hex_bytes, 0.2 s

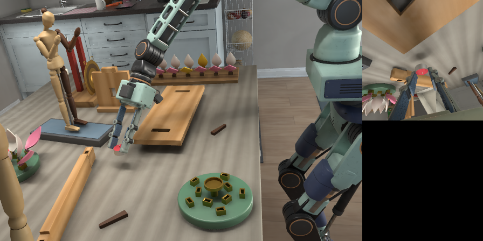R -231 488 842, -38 76 -52, 81 1 -59, 36. Base. Camera 564, -5 46 89, 99 10 0

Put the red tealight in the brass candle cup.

69A84365E7F27FC7EAC54800800800
